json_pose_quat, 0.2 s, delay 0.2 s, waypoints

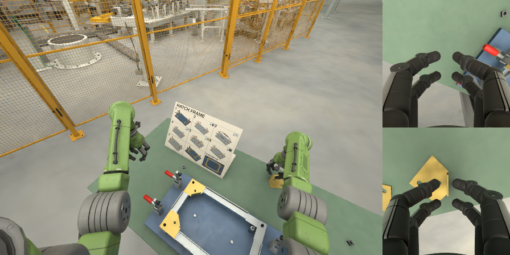R 565 -416 917, -1 1 -100, 72 70 0, 18, tips 19 -17 147, 18 17 146, -18 17 146, -18 -17 146. L 523 274 1076, -1 0 -100, -5 -100 0, 17, tips 18 17 146, 18 -17 146, -18 -16 146, -18 17 146. Base. Camera 117 4 1674, 71 5 -70, 6 -100 0
{"right": {"position": [0.565, -0.416, 0.917], "rotation": [0.006, -0.390, -0.921, -0.003], "gripper": 0.018, "thumb": [0.019, -0.017, 0.147], "index": [0.018, 0.017, 0.146], "middle": [-0.018, 0.017, 0.146], "ring": [-0.018, -0.017, 0.146]}, "left": {"position": [0.523, 0.274, 1.076], "rotation": [0.000, -1.000, 0.024, 0.003], "gripper": 0.017, "thumb": [0.018, 0.017, 0.146], "index": [0.018, -0.017, 0.146], "middle": [-0.018, -0.016, 0.146], "ring": [-0.018, 0.017, 0.146]}, "base": [0.000, 0.000, 0.000]}

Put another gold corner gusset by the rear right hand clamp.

{"right": {"position": [0.566, -0.415, 0.912], "rotation": [0.002, -0.391, -0.920, -0.002], "middle": [-0.018, 0.018, 0.146]}, "left": {"position": [0.522, 0.274, 1.076], "gripper": 0.019, "thumb": [0.018, 0.017, 0.147], "index": [0.018, -0.018, 0.147], "middle": [-0.018, -0.017, 0.146], "ring": [-0.018, 0.018, 0.146]}, "base": [0.001, 0.000, 0.000]}
